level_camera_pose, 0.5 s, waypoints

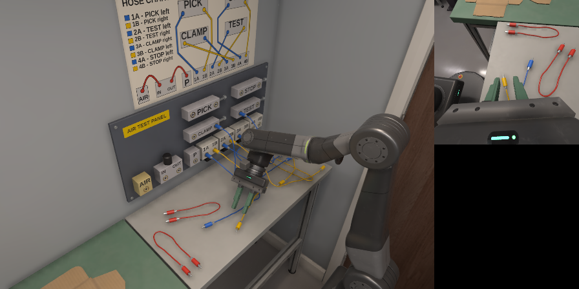R 75 725 679, -36 78 -51, -83 -2 55, 28. Base. Camera 804, 0 57 82, 100 0 0
R519681420464578449417498555028 B500500500

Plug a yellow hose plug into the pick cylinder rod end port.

R519697418475579444409500541028
